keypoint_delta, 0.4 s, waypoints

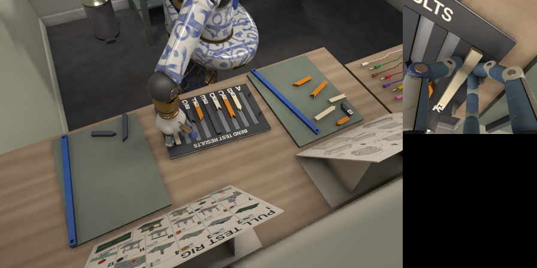R -69 721 403, 5 100 1, -94 5 -33, 13, tips 0 -20 146, 6 10 142, -7 10 142. Base. Camera 751, 2 87 50, 100 -3 0

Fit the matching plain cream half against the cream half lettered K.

R499500500523499508477502492t500491500i517504504m486503504 B500500500
